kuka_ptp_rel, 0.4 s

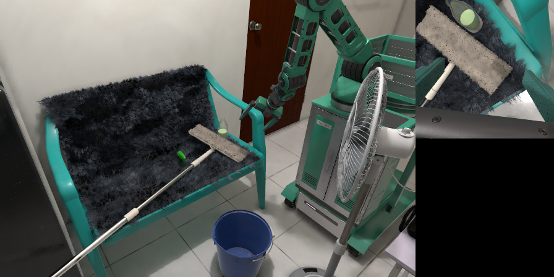R joints 10 44 -11 144 26 -20 -55, 573 -363 649, 5 -57 -82, -69 57 -44, 128. Camera 1495 495 1331, -50 -68 -53, -81 59 0

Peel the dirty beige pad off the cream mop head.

PTP_REL {A1 1.04, A2 8.76, A3 3.79, A4 0.07, A5 10.94, A6 -9.59, A7 -15.46}
